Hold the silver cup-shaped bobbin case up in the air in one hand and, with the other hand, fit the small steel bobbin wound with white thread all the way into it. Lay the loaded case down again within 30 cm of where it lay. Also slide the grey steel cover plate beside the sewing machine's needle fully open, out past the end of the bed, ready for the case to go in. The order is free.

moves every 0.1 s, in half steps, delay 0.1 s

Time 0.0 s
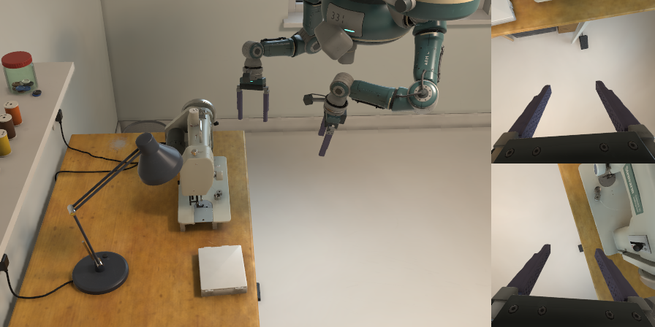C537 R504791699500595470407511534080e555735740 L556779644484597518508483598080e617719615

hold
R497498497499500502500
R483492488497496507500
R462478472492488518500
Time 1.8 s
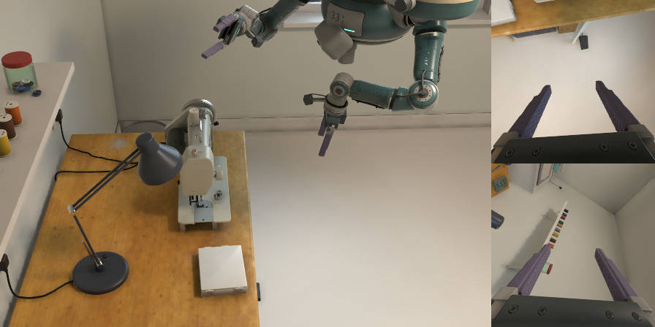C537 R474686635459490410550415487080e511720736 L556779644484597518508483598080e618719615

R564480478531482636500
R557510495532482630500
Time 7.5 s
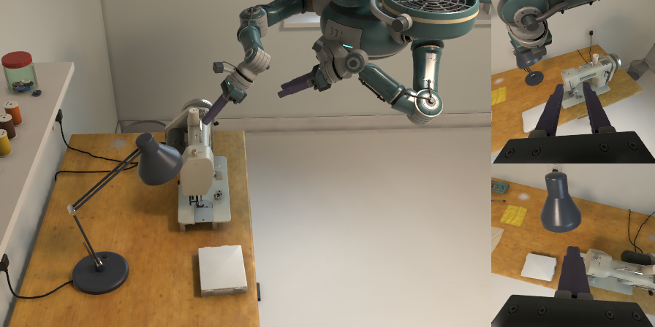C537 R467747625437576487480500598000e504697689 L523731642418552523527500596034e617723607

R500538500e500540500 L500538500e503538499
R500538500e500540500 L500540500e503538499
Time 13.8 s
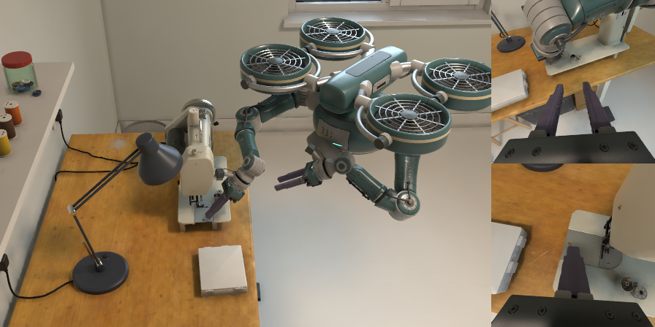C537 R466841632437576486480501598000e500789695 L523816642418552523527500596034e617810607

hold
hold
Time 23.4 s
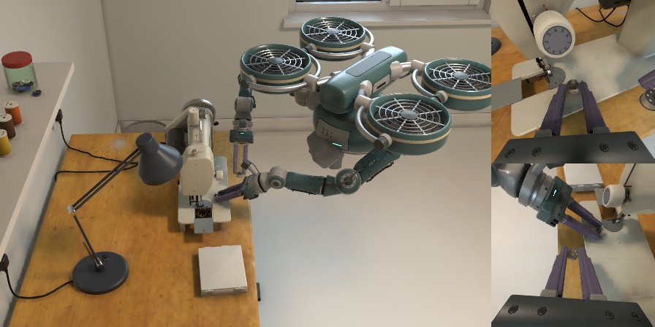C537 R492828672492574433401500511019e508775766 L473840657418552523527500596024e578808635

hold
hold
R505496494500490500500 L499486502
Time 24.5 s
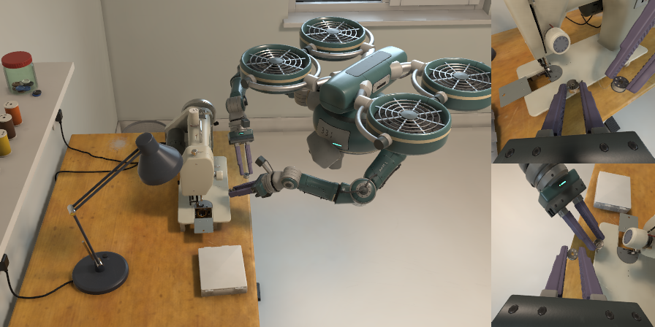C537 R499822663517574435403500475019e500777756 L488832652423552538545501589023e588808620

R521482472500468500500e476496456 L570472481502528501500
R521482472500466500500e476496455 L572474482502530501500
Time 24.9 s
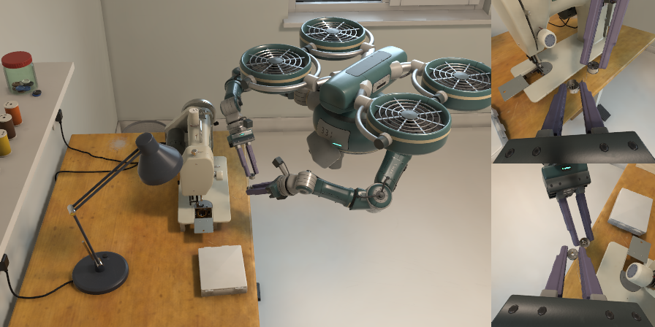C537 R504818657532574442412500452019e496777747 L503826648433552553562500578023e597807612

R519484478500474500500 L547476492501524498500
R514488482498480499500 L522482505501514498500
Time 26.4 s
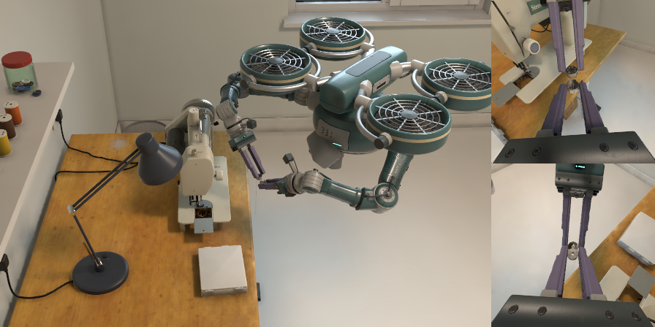C537 R510814650545574450426500433019e492777735 L512820648443552563574500567023e600804609

R514500484
R509502491
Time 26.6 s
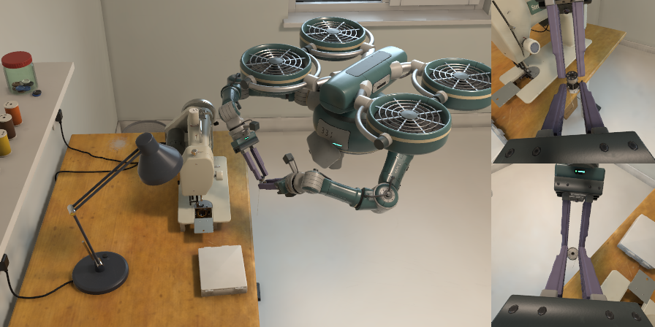C537 R512814648545574450426500433019e492777733 L512820648443552563574500567023e600804609

R502506496
hold
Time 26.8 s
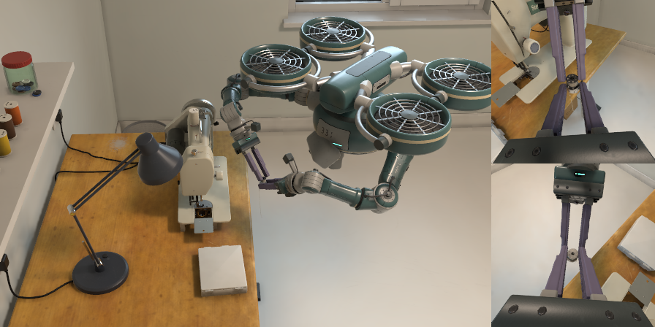C537 R512814647545574450426500433019e492777732 L512820648443552563574500567023e600804609

hold
hold
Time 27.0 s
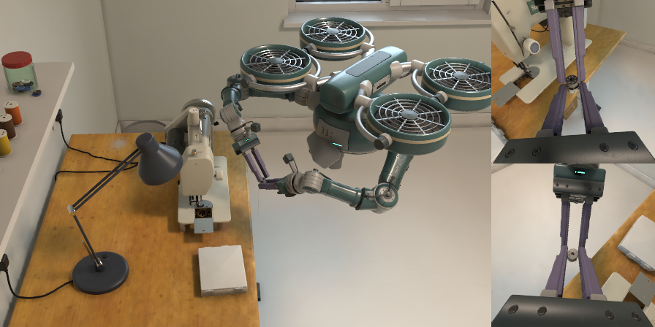C537 R512815647545574450426500433019e492777732 L512820648443552563574500567023e600804609

hold
hold
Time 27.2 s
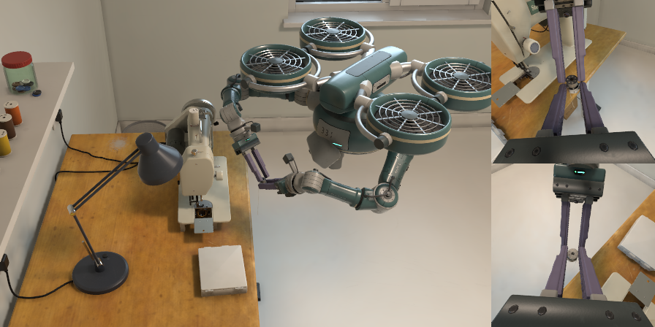C537 R512815647545574450426500433019e492777732 L512820648443552563574500567023e600804609

hold
hold
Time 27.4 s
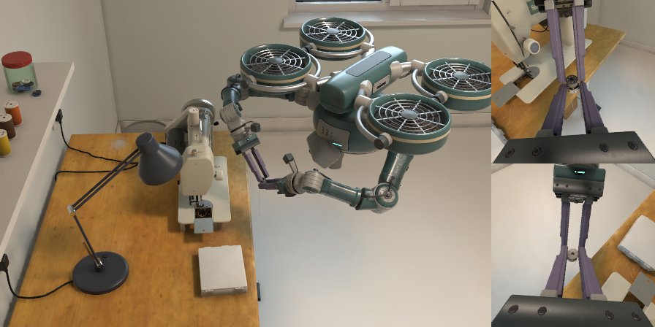C537 R512815648545574450426500433019e492777732 L512820648443552563574500567023e600804609

R502500501
hold
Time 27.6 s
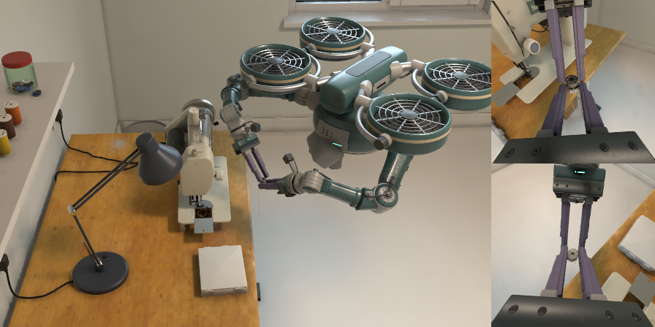C537 R512815648545574450426500433019e492777732 L512820648443552563574500567023e600804609

hold
hold
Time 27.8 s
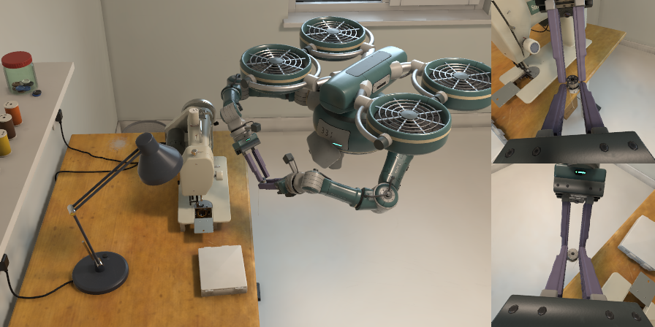C537 R512815648545574450426500433019e492777732 L512820648443552563574500567023e600804609

hold
R500502500
hold
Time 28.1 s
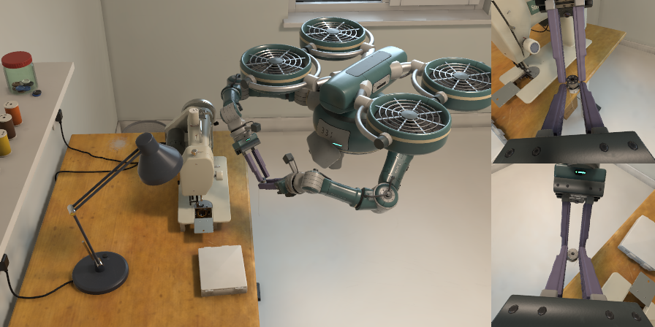C537 R512815648545574450426500433019e492777732 L512820648443552563574500567023e600804609

hold
hold
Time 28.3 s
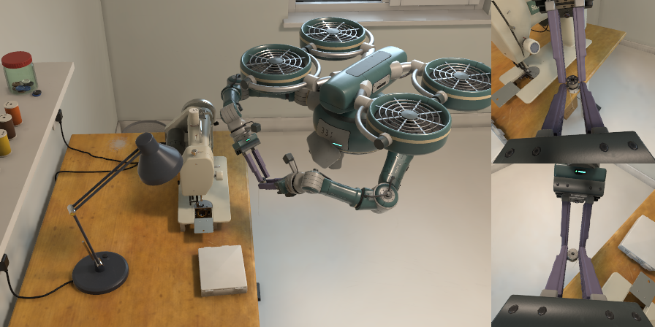C537 R512815648545574450426500433019e492777732 L512820648443552563574500567023e600804609

R498502499
R498504499
R500504500
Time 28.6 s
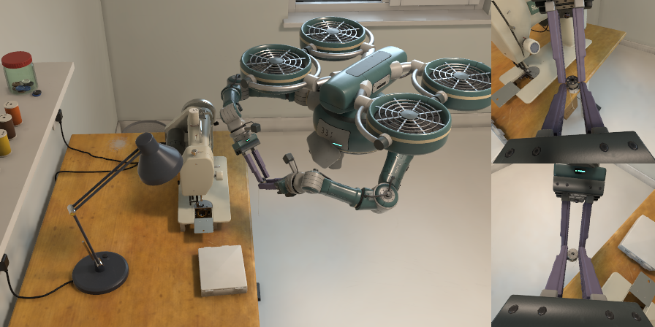C537 R512815648545574450426500433019e492777732 L512820648443552563574500567023e600804609

R500506500
R500506500
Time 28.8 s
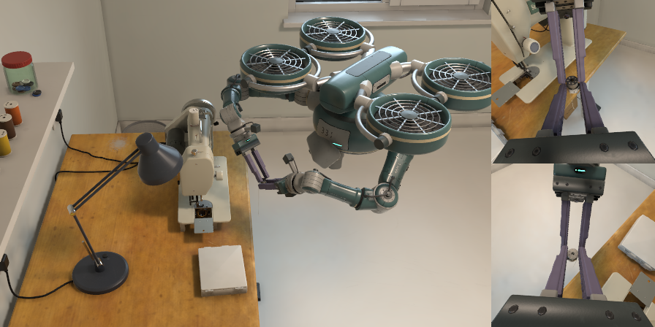C537 R512816648545574450426500433019e492777732 L512821648443552563574500567023e600804609

R500498500 L500498500
hold
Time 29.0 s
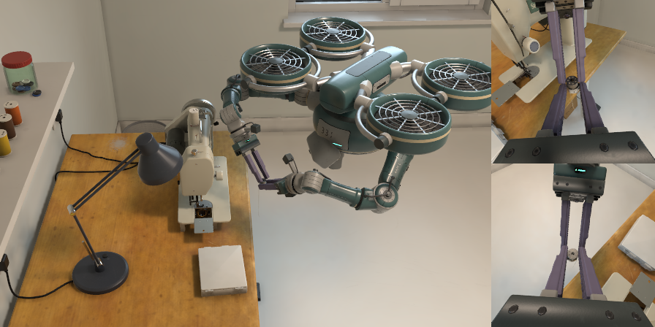C537 R512816648545574450426500433019e492777732 L512821648443553563574500567023e600804609

hold
hold
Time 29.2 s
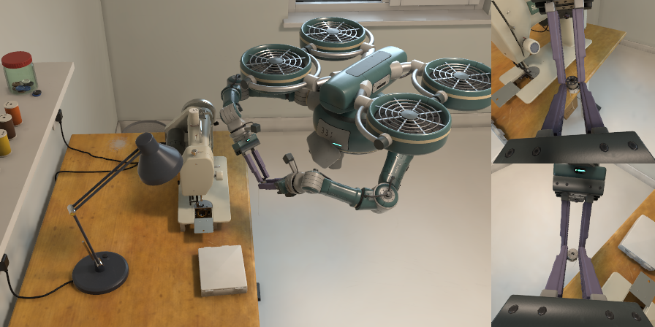C537 R512815647545574450426500433019e492777732 L512821648443552563574500567023e600804609

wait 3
R502500501
hold
R500502500
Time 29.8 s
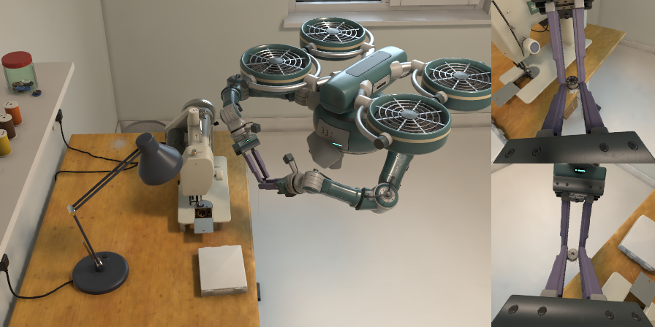C537 R512815648545574450426500433019e492777732 L512821648443552563574500567023e600804609

R500506500
R500508500
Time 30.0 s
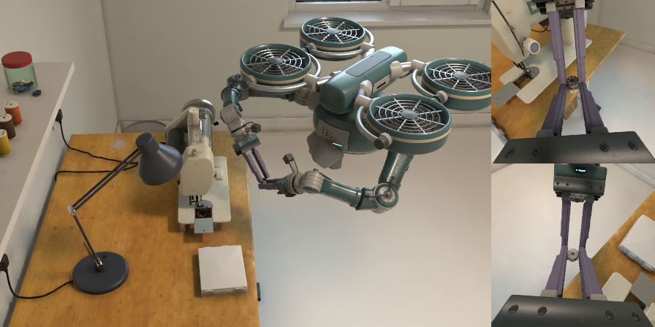C537 R512816648545574450426500433019e492777732 L512820648443552563574500567023e600804609

R500500500
hold
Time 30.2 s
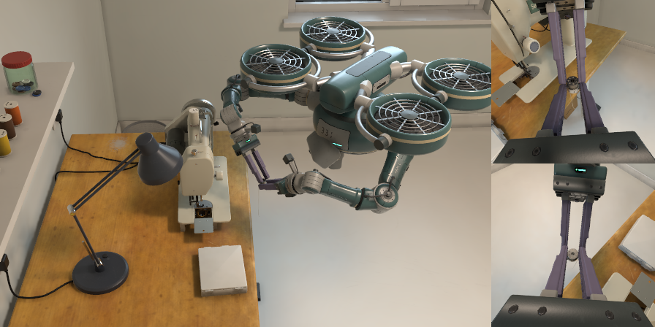C537 R513816648545574450426500433019e492777732 L512821648443552563574500567023e600804609

hold
hold
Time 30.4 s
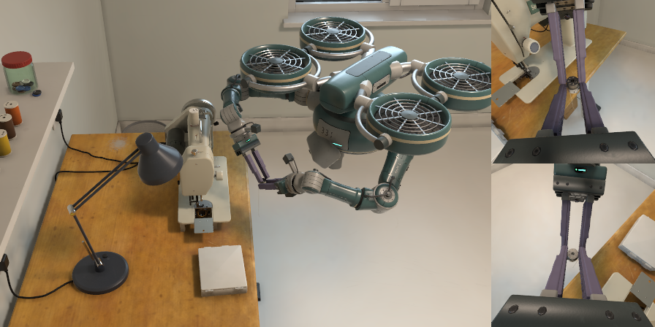C537 R512816648545574450426500433019e492777732 L512820648443552563574500567023e600804609

hold
hold
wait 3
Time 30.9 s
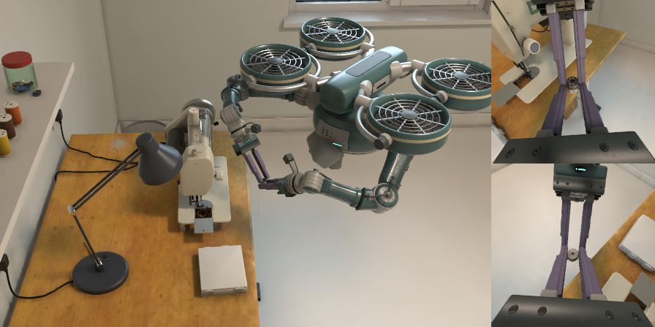C537 R513816648545574450426500433019e492777732 L512821648443552563574500567023e600804609

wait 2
R500502500
R500504500
R500504500
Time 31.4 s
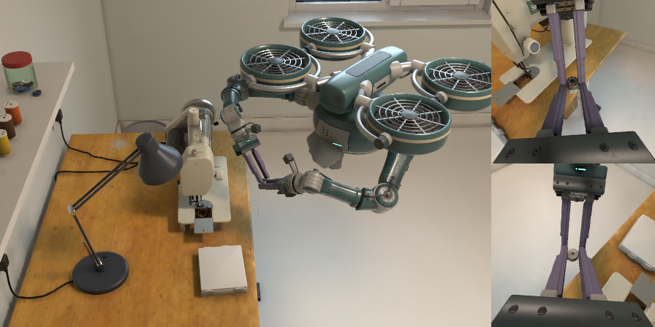C537 R513816648545574450426500433019e492777732 L512821648443552563574500567023e600804609

hold
hold
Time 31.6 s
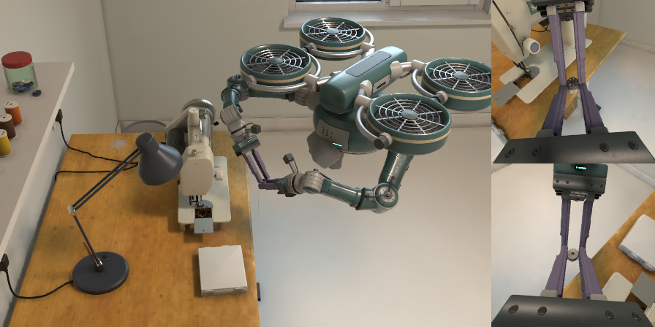C537 R513816648545574450426500433019e492778732 L512821648443552563574500567023e600804609

R500500500500500500510
R500500500500500500509
hold
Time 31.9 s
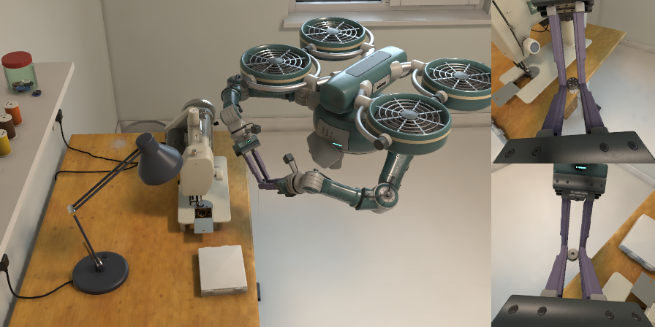C537 R513816648545574450426500433019e492778732 L512821648443552563574500567023e600804609

hold
hold
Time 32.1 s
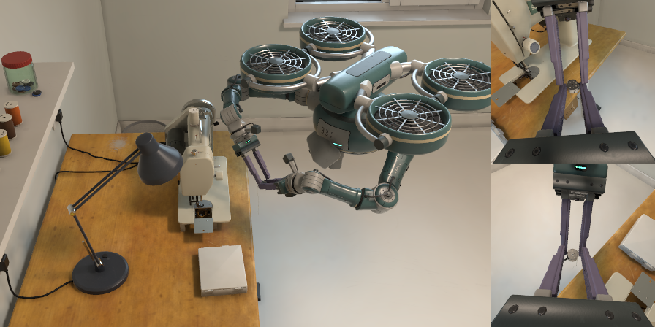C537 R513816648545574450426500433028e492778732 L512821648443552563574500567023e600804609

hold
hold
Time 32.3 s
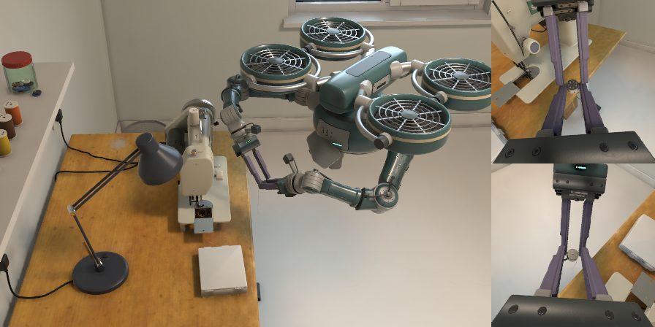C537 R513816648545574450426500433028e492778732 L512821648443552563574500567023e600804609

hold
hold
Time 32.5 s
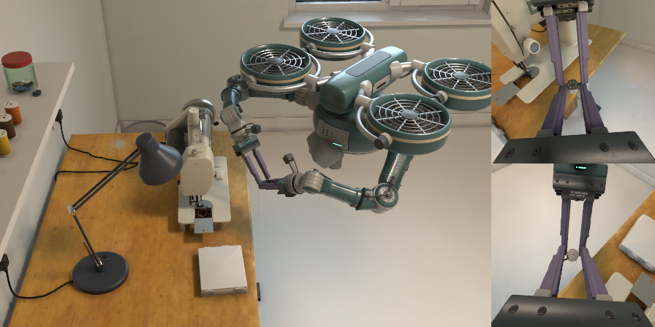C537 R513816648545574450426500433028e492778732 L512821648443552563574500567023e600804609

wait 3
R490488513
R481478524 L498502499500498500500
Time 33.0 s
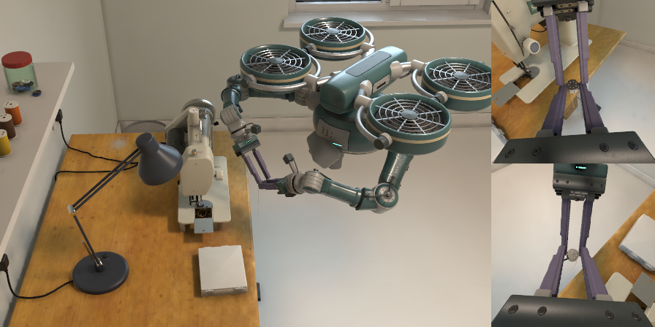C537 R512816648545574450426500433028e492778732 L512821648443552563574500567023e600804609

R481482524 L482508501500492500500
R489490519 L464516502500484500500
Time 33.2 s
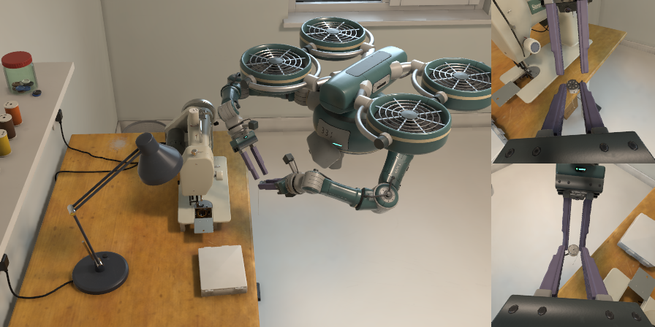C537 R510814651545574450426500433028e492777734 L511821648442552562573500568023e600804609

R493494521 L449522501500474500500
R491492525 L438526501500468500500
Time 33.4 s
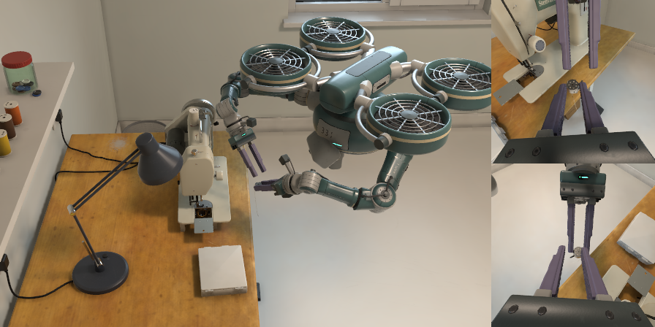C537 R509813653545574450426500433028e492777736 L507823648438552558568500573023e598805610

R490492526 L433528503499466502500
R489490526 L431528502499466502500
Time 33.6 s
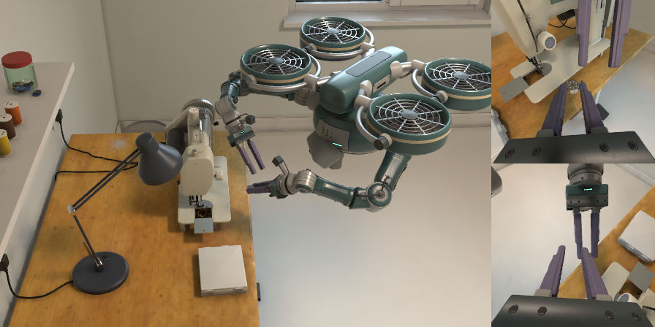C537 R508812656545574450426500433028e493776738 L500826649431552550559500581023e596805612

R488492527 L432530500500466500500
R490492528 L435530499500466500500
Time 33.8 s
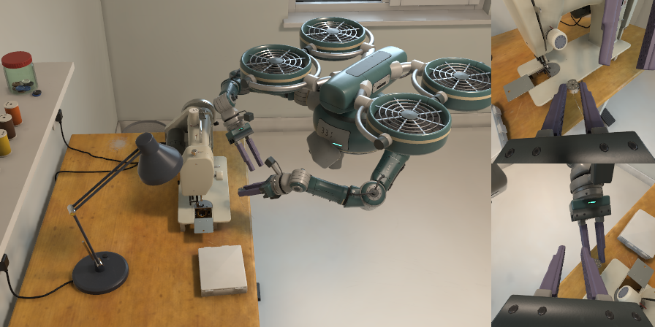C537 R507811658545574450426500433028e494776741 L492829649425552542549500587023e592806615

R491492525 L438532501497468501500
R493492521 L443536501497472501500
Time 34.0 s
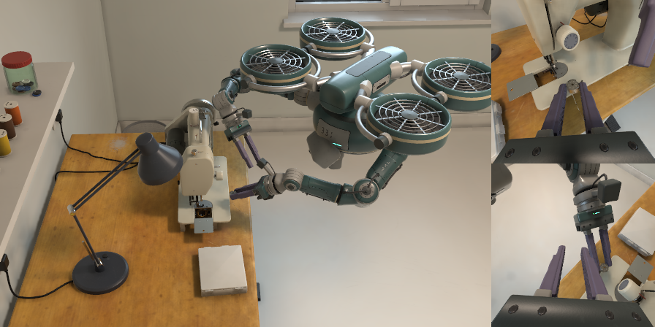C537 R505810661545574450426500433028e494776743 L485832649421552532538500593023e588807619

R493494516 L457536503500482500500
R494496513 L472530503
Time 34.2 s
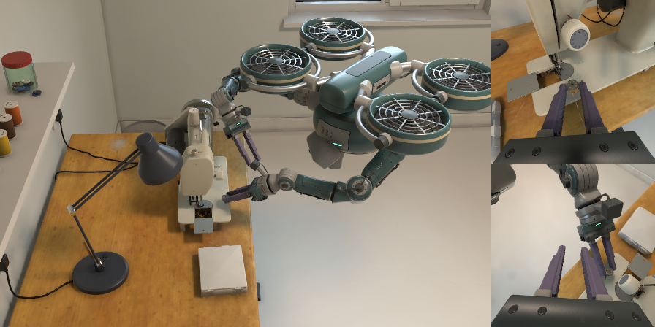C537 R505809663545574450426500433028e495776745 L480836649418552525530500596023e584808624

L487518501500496500500
L496506498
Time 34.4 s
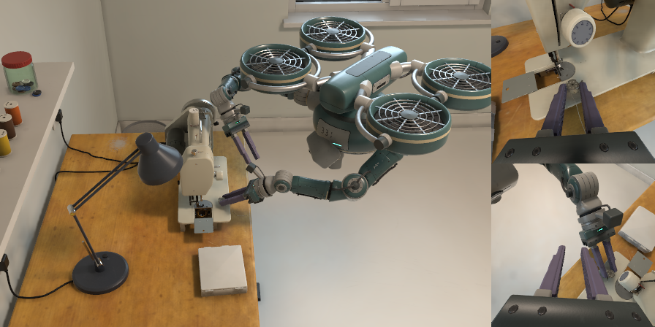C537 R504809665545574450426500433028e495776746 L477839650418552524528500596023e582808628

hold
hold
